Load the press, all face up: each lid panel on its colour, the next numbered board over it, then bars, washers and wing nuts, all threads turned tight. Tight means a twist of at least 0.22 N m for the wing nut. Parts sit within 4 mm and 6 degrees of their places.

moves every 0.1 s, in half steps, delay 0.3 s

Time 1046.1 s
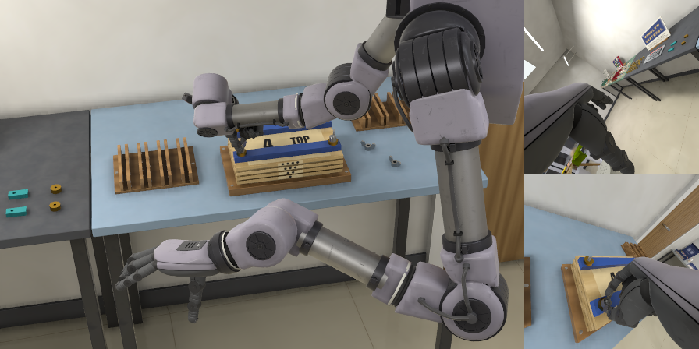C535 R480781674500600500564500577005t505533623i522563625m505544574r489540566l473537559e541719624 L455734497456589485585536462096t515512623i526395624m505394625r484394622l460398603e573721478

R587464545504528507500t499498500i500502500
R600484549504530507500t496500500
R611502555504530504500
R610516556504528501500
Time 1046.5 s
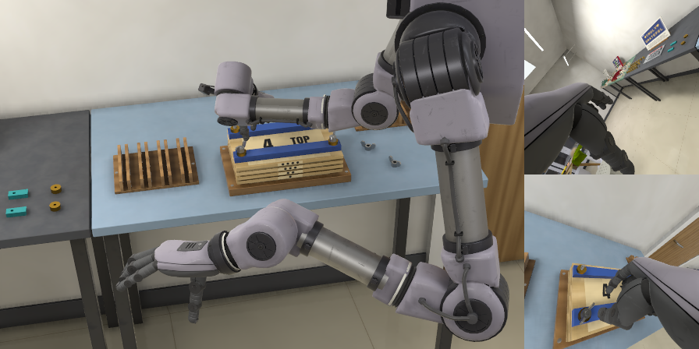C535 R489773678498600502548500588017t519524625i522569625m505544574r489540566l473537559e554724625 L455734497456589486585536462096t515512623i526395624m505394625r484394622l460398603e573721478

R607518556503526500500
R610518554501524499500
R611520549500522497500
R609526539497520497500
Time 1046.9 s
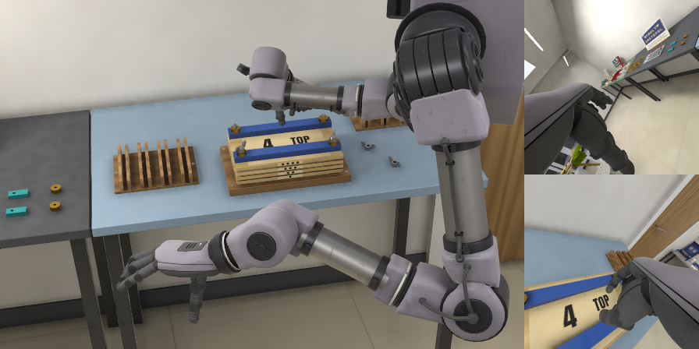C535 R512772690495600506566499575017t515524625i522569625m505544574r489540566l473537559e573726636 L455734497456589486585536462096t515512623i526395624m505394625r484394622l460398603e573721478

R609538522496518499500
R606550505494514497500
R602556484494512494500
R600560469496510496500
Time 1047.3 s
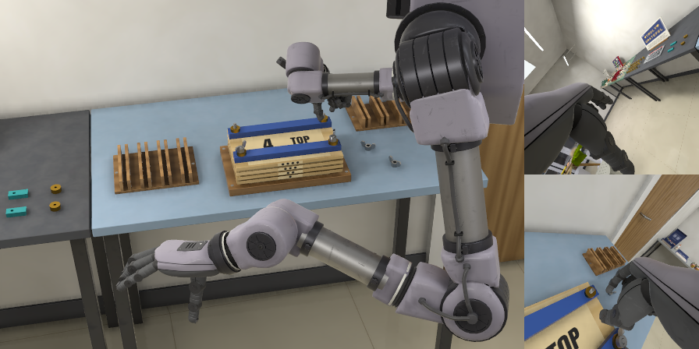C535 R533776699497600507577498564017t515524625i522569625m505544574r489540566l473537559e593720650 L455734497456589486585536462096t515512623i526395624m505394625r484394622l460398603e573721478

R596562456494508497500
R588556455494506497500
R567540465497506500500
R549528475497504500500
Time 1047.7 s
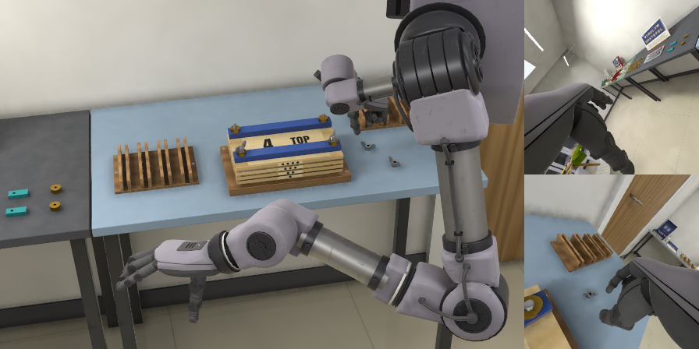C535 R559789698500600503584499555017t515524625i522569625m505544574r489540566l473537559e609715651 L455734497456589486585536462096t515512623i526395624m505394625r484394622l460398603e573721478

R522512488497502500500
R506504497
hold
hold
